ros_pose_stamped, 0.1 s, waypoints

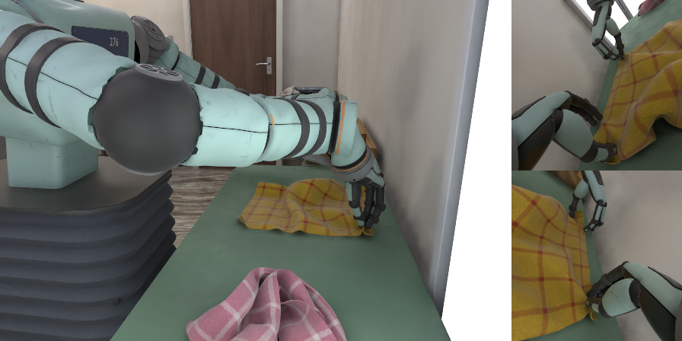R 574 -44 20, 0 0 -100, 72 70 0, 0, tips 13 37 103, 18 47 105, 4 43 103. L 589 146 17, 11 -14 -98, -63 76 -17, 39, tips 13 -13 104, 18 -64 105, 3 -64 105. Base. Camera 489 -668 297, -15 95 -29, 99 15 -1
right_pose: {position: {x: 0.5736, y: -0.0436, z: 0.0198}, orientation: {x: 0.389, y: 0.921, z: 0.000, w: 0.000}}
right_gripper: {position: 0.0000}
right_thumb: {thumb_x: 0.0130, thumb_y: 0.0372, thumb_z: 0.1028}
right_index: {index_x: 0.0177, index_y: 0.0471, index_z: 0.1051}
right_middle: {middle_x: 0.0038, middle_y: 0.0431, middle_z: 0.1034}
left_pose: {position: {x: 0.5885, y: 0.1458, z: 0.0170}, orientation: {x: -0.338, y: 0.937, z: -0.083, w: 0.029}}
left_gripper: {position: 0.0386}
left_thumb: {thumb_x: 0.0132, thumb_y: -0.0125, thumb_z: 0.1038}
left_index: {index_x: 0.0179, index_y: -0.0637, index_z: 0.1054}
left_middle: {middle_x: 0.0032, middle_y: -0.0638, middle_z: 0.1053}
base: {forward: 0.0000, left: 0.0000, turn_left: 0.000}

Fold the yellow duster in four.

right_pose: {position: {x: 0.5740, y: -0.0433, z: 0.0198}, orientation: {x: 0.385, y: 0.923, z: 0.003, w: -0.003}}
right_thumb: {thumb_x: 0.0141, thumb_y: 0.0472, thumb_z: 0.0987}
right_index: {index_x: 0.0170, index_y: 0.0386, index_z: 0.1014}
right_middle: {middle_x: 0.0038, middle_y: 0.0426, middle_z: 0.1026}
left_pose: {position: {x: 0.5889, y: 0.1575, z: 0.0143}, orientation: {x: -0.340, y: 0.937, z: -0.078, w: 0.028}}
left_gripper: {position: 0.0444}
left_thumb: {thumb_x: 0.0121, thumb_y: -0.0074, thumb_z: 0.1040}
left_index: {index_x: 0.0178, index_y: -0.0639, index_z: 0.1054}
left_middle: {middle_x: 0.0033, middle_y: -0.0640, middle_z: 0.1052}
base: {forward: 0.0000, left: -0.0001, turn_left: 0.000}
